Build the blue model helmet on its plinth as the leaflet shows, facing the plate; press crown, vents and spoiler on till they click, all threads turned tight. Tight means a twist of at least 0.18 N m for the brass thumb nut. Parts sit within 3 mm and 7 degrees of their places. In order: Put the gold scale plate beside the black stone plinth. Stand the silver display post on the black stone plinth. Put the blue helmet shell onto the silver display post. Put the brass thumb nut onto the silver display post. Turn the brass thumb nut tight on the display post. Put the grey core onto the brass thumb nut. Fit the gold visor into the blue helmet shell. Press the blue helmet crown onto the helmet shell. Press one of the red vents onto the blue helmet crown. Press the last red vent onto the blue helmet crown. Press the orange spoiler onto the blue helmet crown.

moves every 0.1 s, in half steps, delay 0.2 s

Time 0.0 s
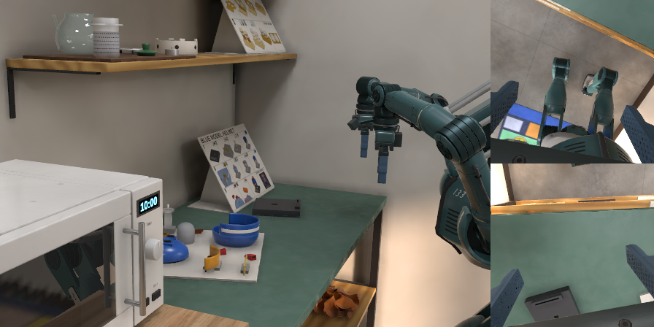C512 R597592719500600500479500402110e662557752 L593590631500600500520500598110e617552561

hold
R500498500 L500498500
R500490500e500490500 L500490500e500490500
R500480500e500478500 L500480500e500478500
R500472500e500470500 L500472500e500470500
R500464500e500464500 L500464500e500464500
R500454500e498458499 L500454500e500460500
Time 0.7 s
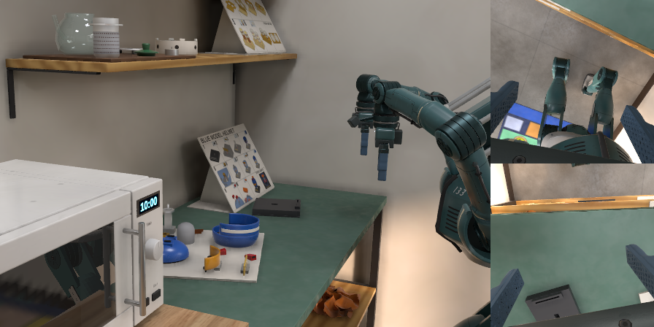C512 R597589719500600500479500402110e662553752 L593587631500600500520500598110e618547561

R501448498e499456497 L500448500e501458503
R500454500e499458497 L500454500e501458503
R500460500e500460500 L500460500e500460500
R500462500e499462502 L500462500e500462500
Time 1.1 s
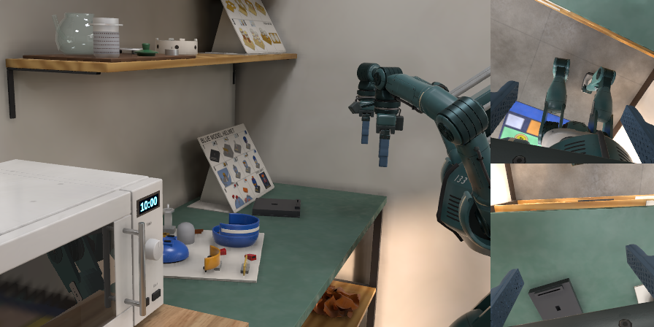C512 R597579719500600500479500402110e662543752 L593576631500600501520500598110e618538562

R500460500e500460500 L500460500e500460500
R500458500e500460500 L500458500e500460500
R500462500e500460500 L500462500e500460500
R500462500e500460500 L500462500e500460500
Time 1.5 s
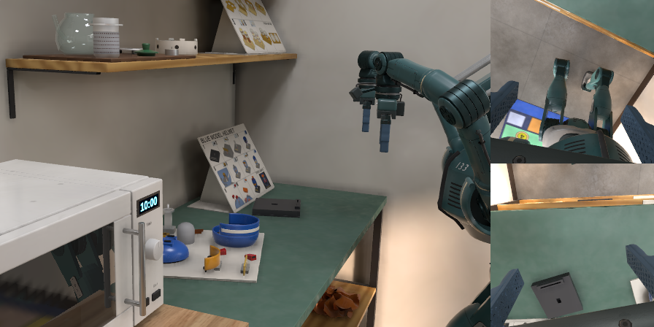C512 R597570719500600500479500402110e662534752 L593567631500600500520500598110e618529562

R500460500e500460500 L500460500e500460500
R500462500e500460500 L500462500e500460500
R500462500e500460500 L500462500e500462500
R500462500e500462500 L500462500e498462499
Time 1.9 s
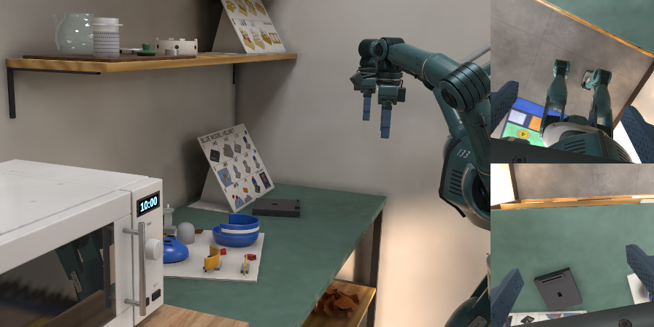C512 R597561719500600500479500402110e662526752 L593558631500600500520500598110e618520562

R500460500e500462500 L500462500e500462500
R500460500e500462500 L500460500e500460500
R500462500e500460500 L500460500e500460500
R500464500e500460500 L500462500e500460500
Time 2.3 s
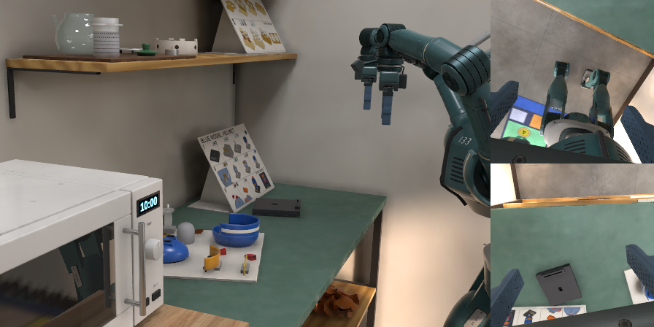C512 R597552719500600500479500402110e662517752 L593550631500600500520500598110e618512562

R500462500e500460500 L500462500e500460500
R500458500e500460500 L500460500e500460500
R500460500e500462500 L500460500e500460500
R500462500e499462502 L500462500e500462500
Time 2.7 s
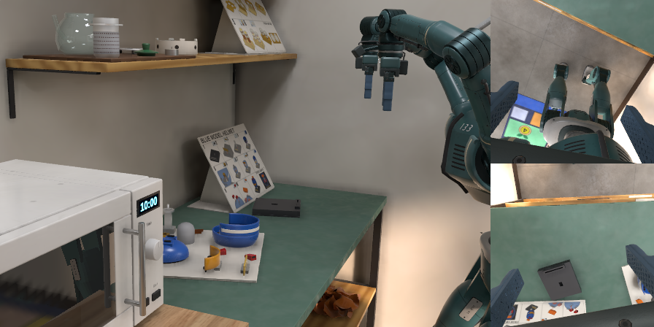C512 R597543719500600500479500402110e662508752 L593541631500600500520500598110e618503562

R500466500e501462503 L500466500e498462499
R500472500e501462503 L500472500e497462496
R500482500e501474503 L500482500e499472497
R500490500e500488500 L500492500
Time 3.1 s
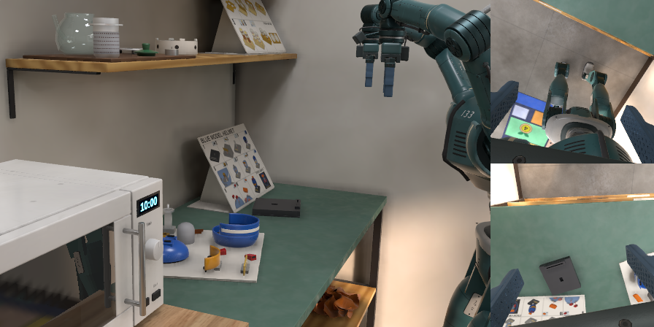C512 R597535719500600500479500402110e662499752 L593533631500600500520500598110e617494561

hold
hold
hold
R500500500
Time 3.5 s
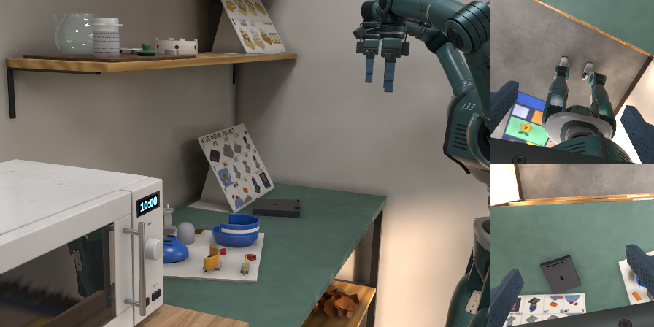C512 R597533719500600500479500402110e662498752 L593531631500600501520500598110e617493561

L500498500 B502501504
B505503512
B510506522
B515510533
B520513543
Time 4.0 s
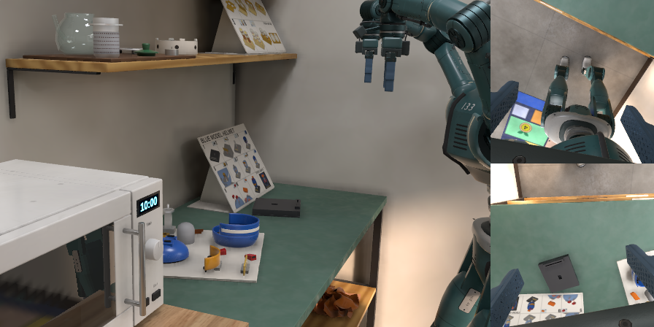C512 R594533717500600500481500402110e656498751 L592531628499600500518500598110e618493558

B524516552
B526518559
B528520565
B531521571
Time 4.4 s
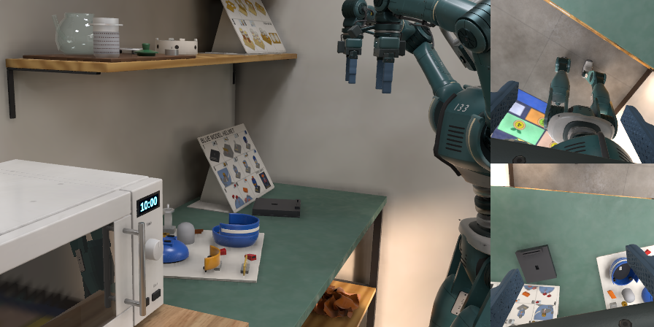C512 R574534699500600500495500400110e628498741 L584531612499600500504500600110e621493545

B533523575
B534524577
B534524577
B533523576
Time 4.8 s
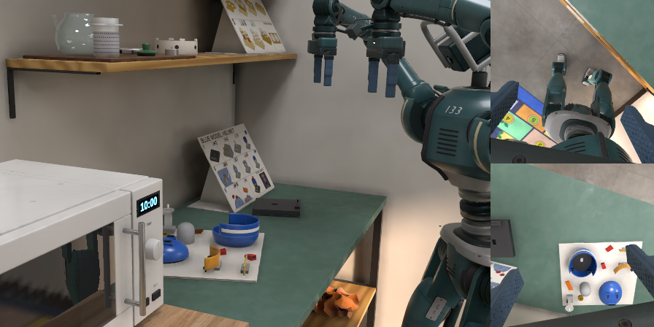C512 R549534667500600500518500402110e592498719 L578531584499600500482500598110e629493526

B532522573
B531521570
B528520565
B525518558
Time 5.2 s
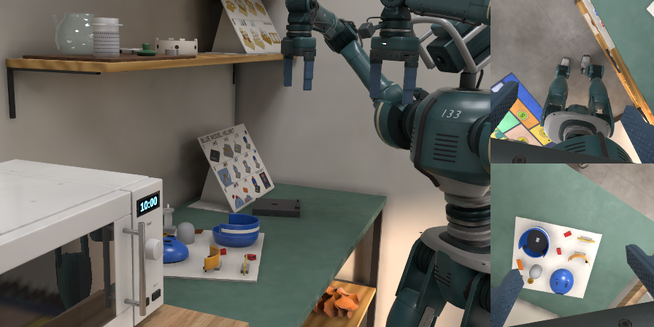C512 R531534628500600500540500408110e561498689 L578531554499600500459499591110e641493510

B522515550
B518511541
B515509532
B510506521
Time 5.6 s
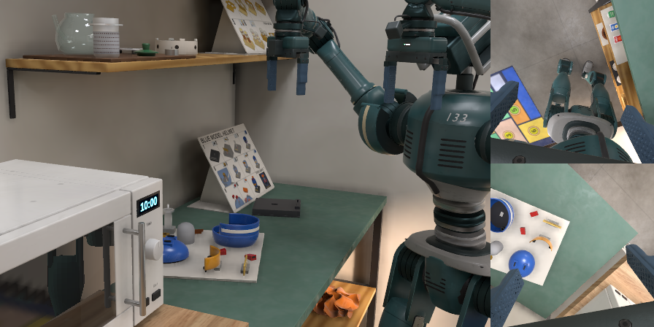C512 R524533596500600500555500417110e544498664 L584531532499600500444499583110e652493500

B505503511
hold
hold
hold
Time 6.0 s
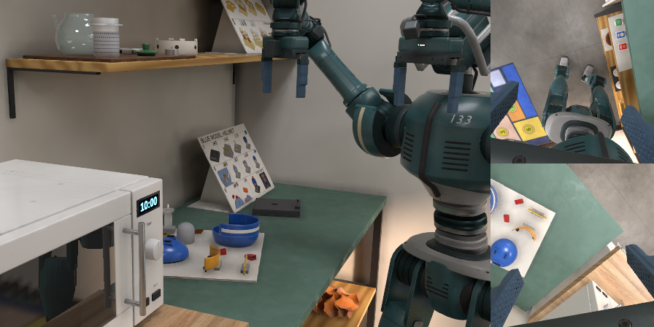C512 R522534586500600500560500420110e540498657 L586531525499600500440499580110e654493498

hold
hold
hold
hold
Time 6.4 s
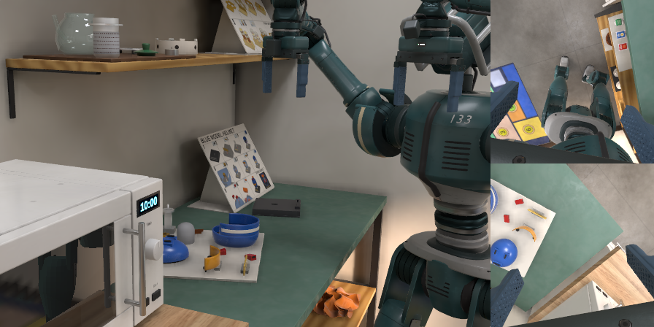C512 R522533587500600500560500420110e540498658 L586531525499600500440500580110e654493498

R496518507500512500460e489514508
R491542513500528500460e478530520
R484568521500544500460e468544531
R479588527500558500460e464556538
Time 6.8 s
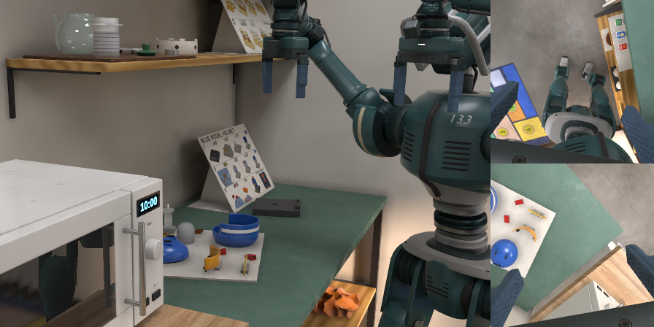C512 R522536588500600500554500416101e538501660 L586531525499600500440500580110e654493498

R477602531500568500460e471562541
R477610535500574500460e473570542
R477610535500574500460e476572541
R474612536500574500463e481570540
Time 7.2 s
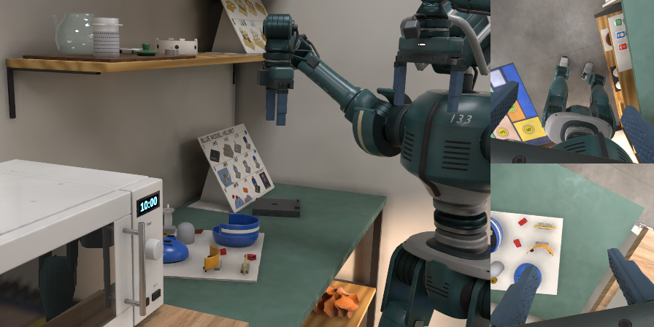C512 R518557594500600500511500401065e531515668 L586531525499600500440500580110e654493498

R475612534500574500500e485574537
R477614535500576500500e488578535
R476614537499576502500e495576531
R475610534501574503500e500566530
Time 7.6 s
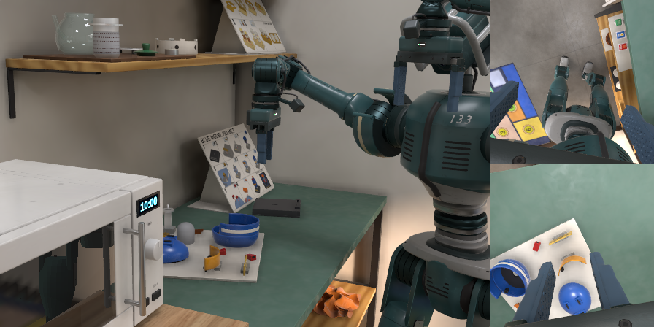C512 R512582602501600500455500411029e527532677 L586531525499600500440500580110e654493498

R477612535500576500500
R477612535500576500500
R477612535499574502500
R477610535499570502500e504544514
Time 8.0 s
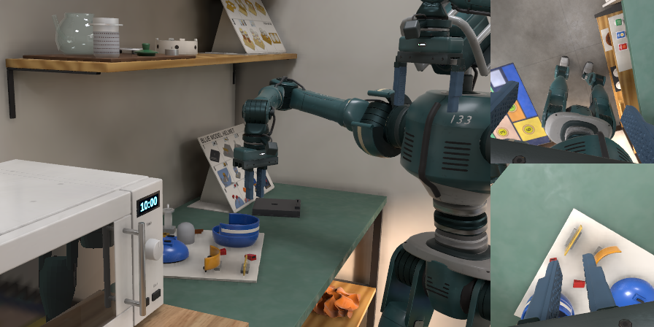C512 R507607610501600500413500450024e528544682 L586531525499600500440500580110e654493498

R480602530500562500500
R485594524502550501500
R489568512501528503500
R495544504499512502500e496518495 Le498500499
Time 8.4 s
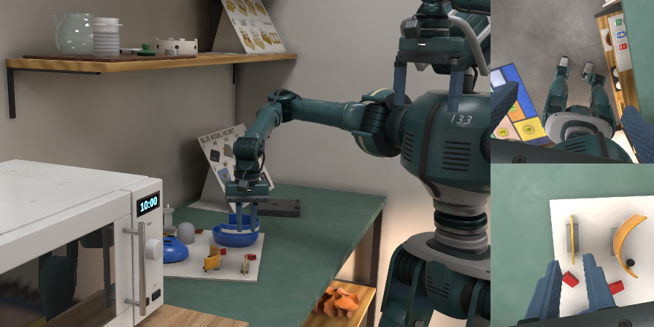C512 R503631617501600500400501499024e527551683 L586531526499600500440500580110e654493498

R499522502
hold
hold
hold
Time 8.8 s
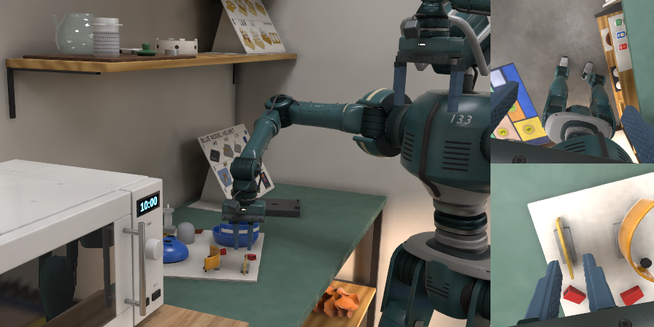C512 R502640618500600500400500508024e527554682 L586531525499600500440500580110e654493498

R506516497
R512532495
R511538497
R508536498
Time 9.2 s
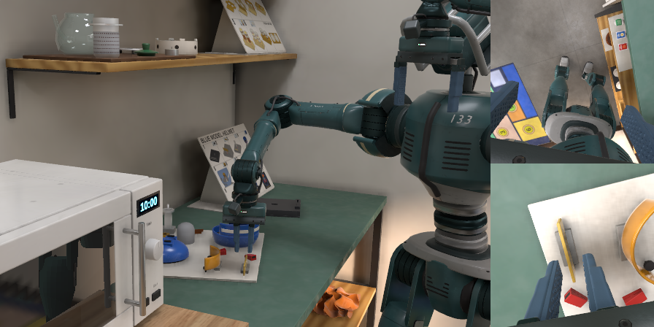C512 R503643618500600500400500508024e526554681 L586531525499600500440500580110e654493498

R503532499
R500522500
R500512500
hold
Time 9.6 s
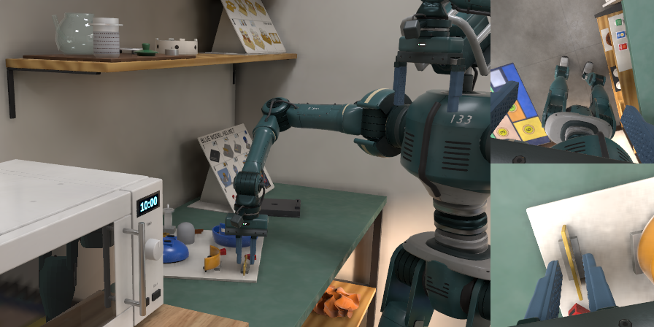C512 R504650617500600500400500508024e524556678 L586531525499600500440500580110e654493498

R500500500
hold
R500500500500500500476
R499502502
hold
R501502503
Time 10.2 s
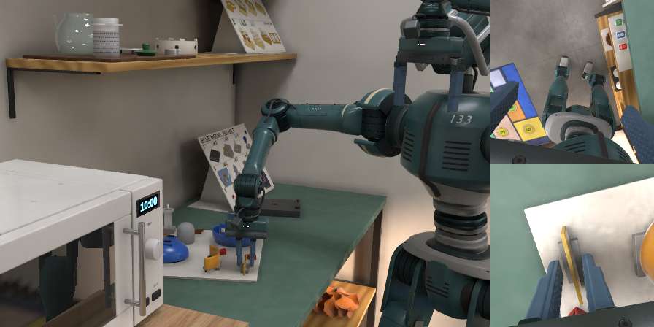C512 R504651617500600500400500508013e524556678 L586531525499600500440500580110e654493498

hold
hold
R500498500
R500480500
R503458504
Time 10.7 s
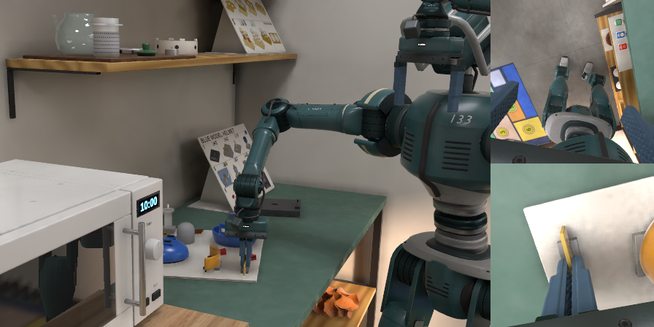C512 R504651618500600500400500508003e524556678 L586531525499600500440500580110e654493498

R512446529
R521446559
R533464592
R539486614
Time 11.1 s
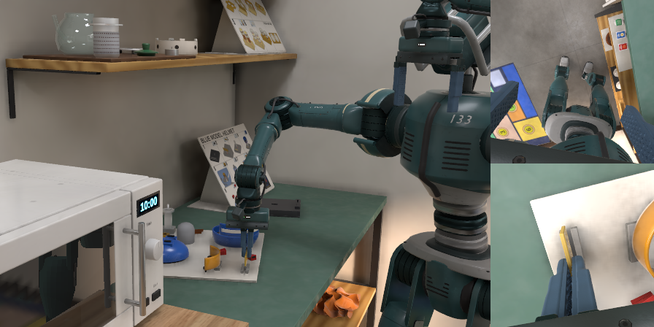C512 R506642622500600500400500508003e532555688 L586531525499600500440500580110e654493498

R543496620
R546498619e625522568
R543498620
R544498618501502498500
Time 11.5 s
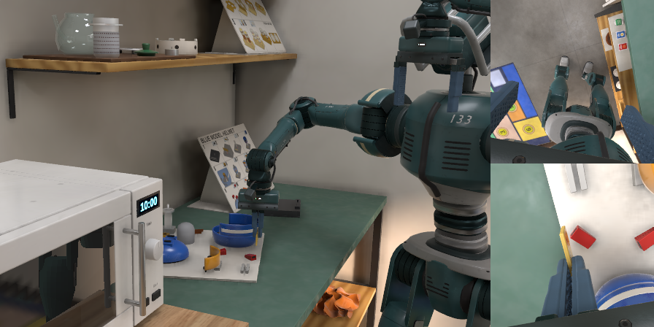C512 R514638646499600499400499508003e558558707 L586531526499600500440500580110e654493498

R546498619e617496526
R544498618e614496515
R544496618501500498500e607490507
R544496618e593486500
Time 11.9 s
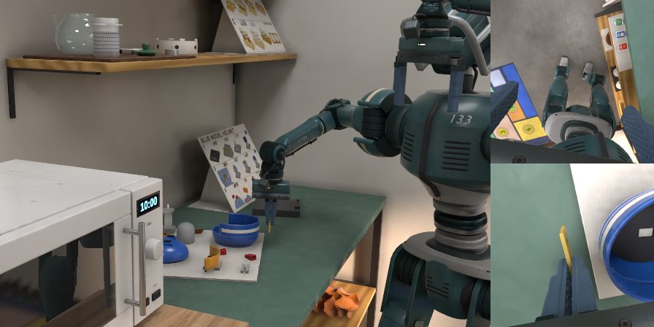C512 R524637673500600499400500509003e585559714 L586531525499600500440500580110e654493498

R542498617e573474495
R544496618500500500500e551440493
R543496616e520418492
R540496616500500500500e505418491
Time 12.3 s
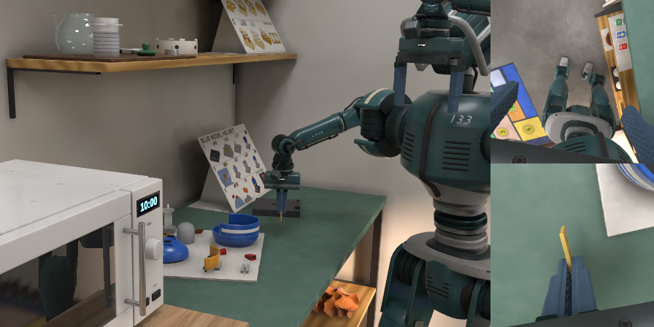C512 R533637699500600500400500509003e602551714 L586531525499600500440500580110e654493498

R536494616e491432491
R535492618e489462494
R529488620500500500500e498496499
R526488618500502500500e500522504
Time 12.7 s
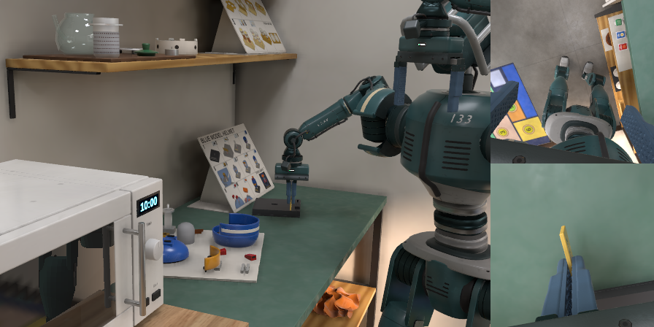C512 R542635726500600500400500509003e602537712 L586531525499600500440500580110e654493498

R518494611500502500500e489536508
R509502598e474542511
R504518561
R502528526
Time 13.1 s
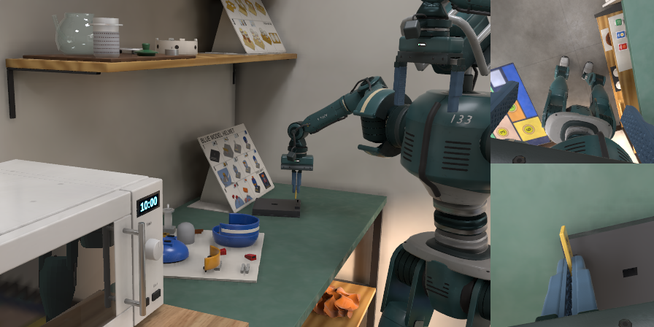C512 R546633752500600499401500510003e599544713 L586531525499600500440500580110e654493498

R500520509
hold
R500502500
R501500498500502500500
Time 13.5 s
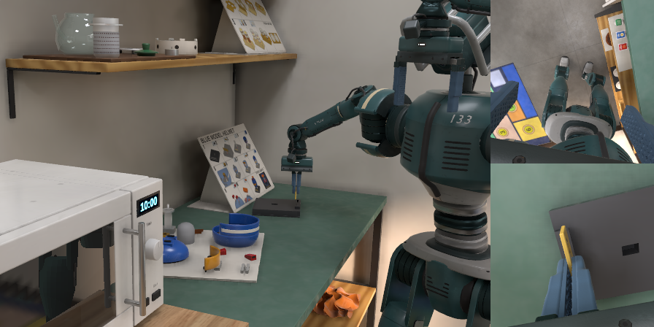C512 R547638758500600500401500510003e597548714 L586531525499600500440500580110e654493498

hold
R500500500
R501502503
R507508513
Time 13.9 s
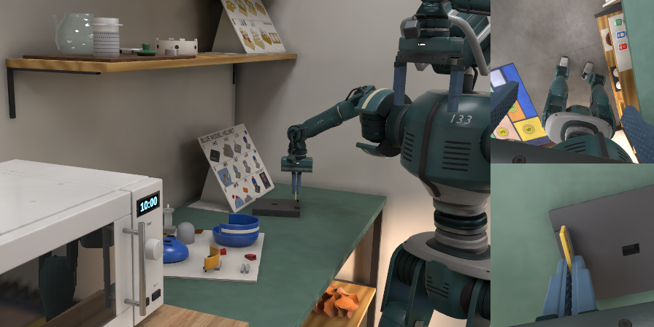C512 R547638758500600500401500511003e597548714 L586531525499600500440500580110e654493498

R512514524503498499500
R512520524
R508522515
R503518506
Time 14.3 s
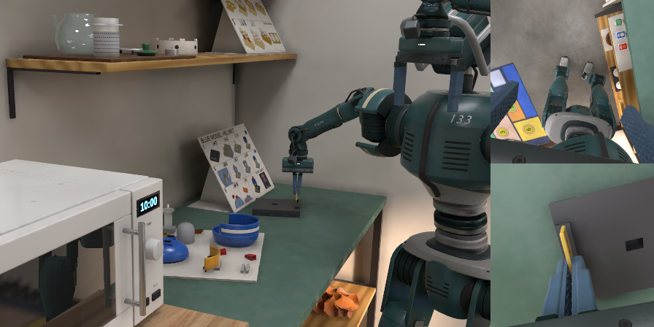C512 R549640762500600501401500510003e596551714 L586531525499600500440500580110e654493498

R501516503
R500514500
R500514500
R500516500
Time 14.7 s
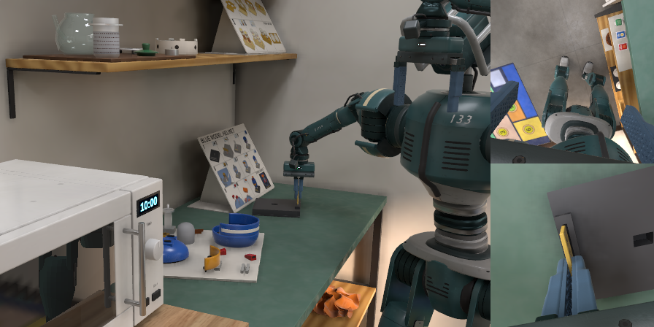C512 R549644763500600501401500510003e595554714 L586531525499600500440500580110e654493498

R500518500
R500512500
hold
hold
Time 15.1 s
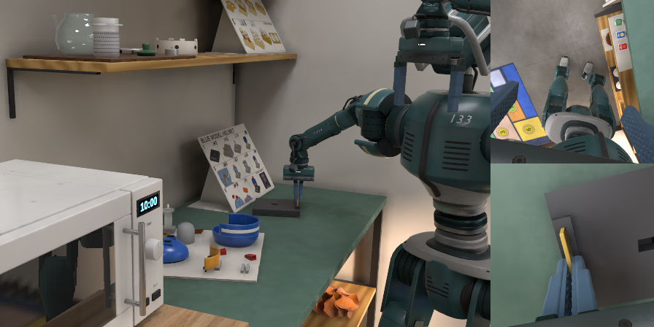C512 R549647763500600502401500510003e594556714 L586531525499600500440500580110e654493498

R500504500500500500533
hold
R500500500
R500494500
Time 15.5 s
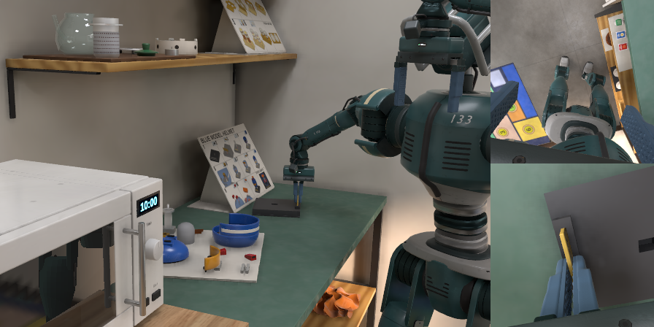C512 R549647763500600501401500510013e594556714 L586531525499600500440500580110e654493498

R500478500
R495464497500502500500
R468460479501514503500
R438464458500526504500
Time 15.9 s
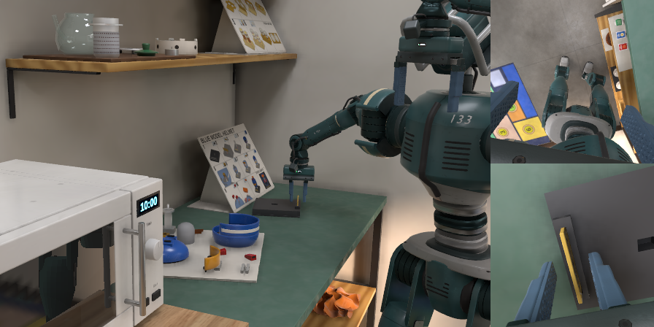C512 R549644763500600502401500510036e595553714 L586531525499600500440500580110e654493498

R415472443499534506500e473474499
R402480437498538508500e464482499
R399482435498540508500e456482497
R401482434498542508500e450482496
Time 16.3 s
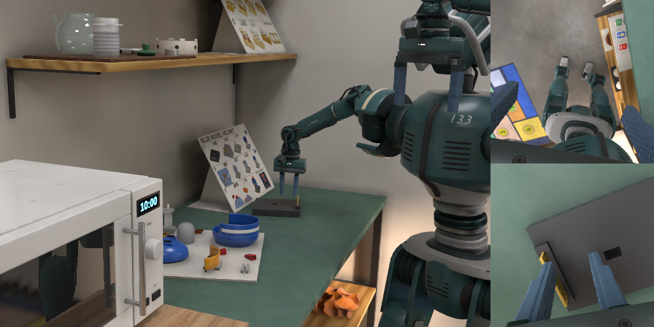C512 R534637753496600502405496531036e589546714 L586531525499600500440500580110e654493498

R400482433498542508500e449486493
R400482433495542509500e443492492
R400482433495540509500e444498491
R401482434495540509500
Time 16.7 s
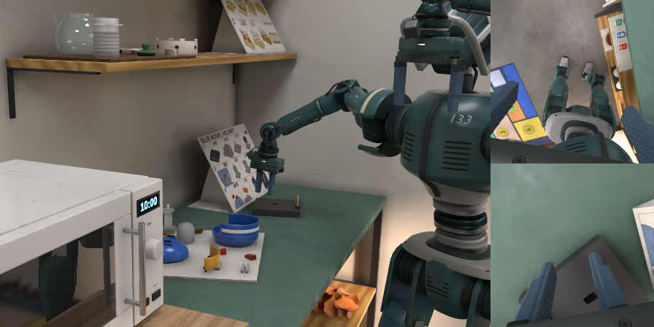C512 R512633738491600502420492559036e577543713 L586531525499600500440500580110e654493498

R400482436495542509500
R400482436495542509500
R400482433494540508500
R400482433493540510500e435526477
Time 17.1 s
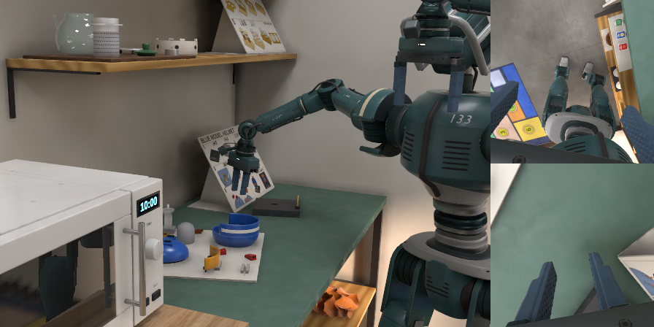C512 R490629723485599502443490581036e564544709 L586531525499600500440500580110e654493498

R401482434493540510500e437532473
R403480435493540510500
R401482434491540509500
R402486437491540509500
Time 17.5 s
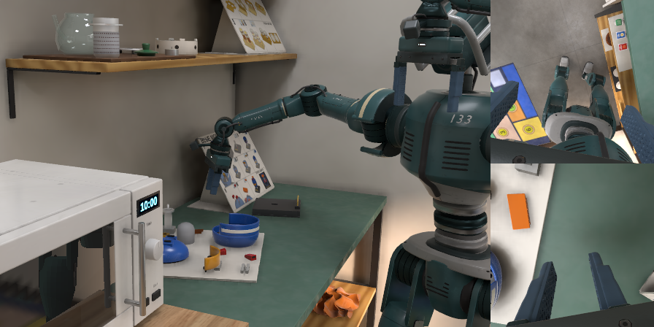C512 R468625708479598501471492595036e549550703 L586531525499600500440500580110e654493498

R409494441492536507500
R422502447492532507500
R450516467495520504500
R480526487499508502500
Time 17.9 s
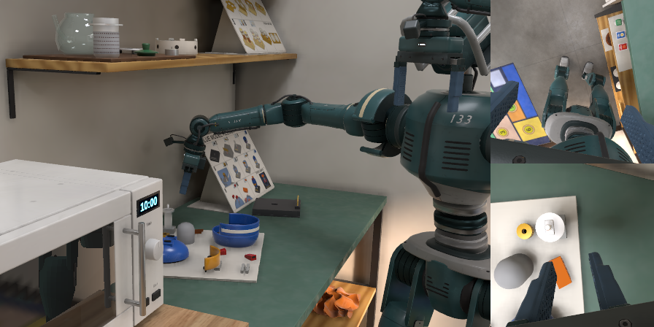C512 R447622694474597501499499600036e534558690 L586531525499600500440500580110e654493498

R495520497
hold
hold
hold
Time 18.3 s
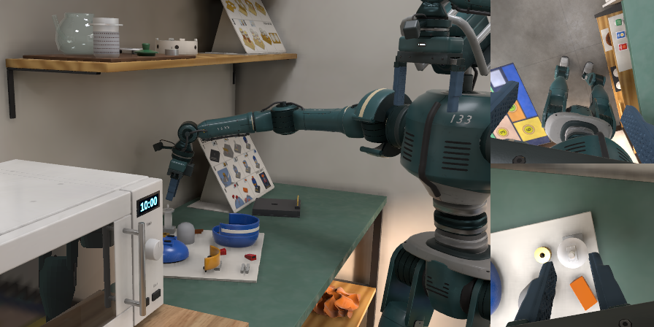C512 R442626691473596501506500600036e531560687 L586531526499600500440500580110e654493498

R496510500500502500522
R491522500
R491526500499502502500
R491526500501502503500
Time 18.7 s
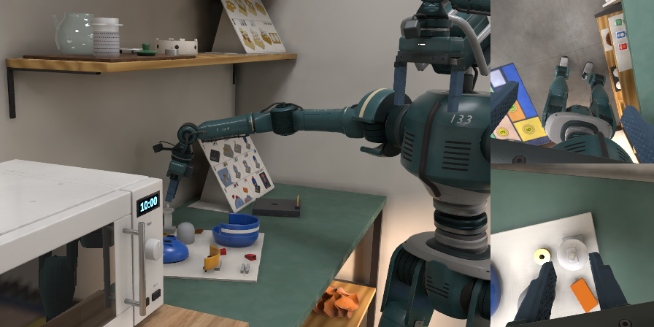C512 R441629691473596502507500600045e530561685 L586531525499600500440500580110e654493498

R496528500500502500500
R498532499
R499528502
R498520499
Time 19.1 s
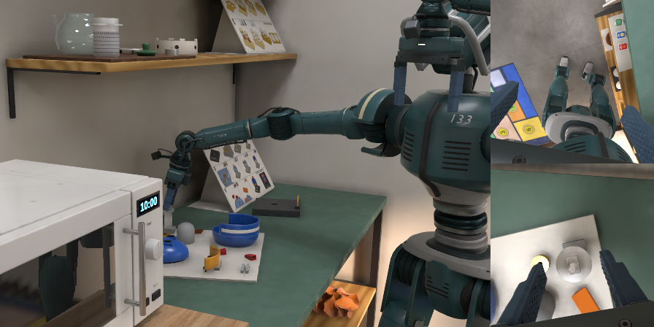C512 R440635691472596502508501600058e528564682 L586531525499600500440500580110e654493498

R500510500
R500504500
hold
R500500500
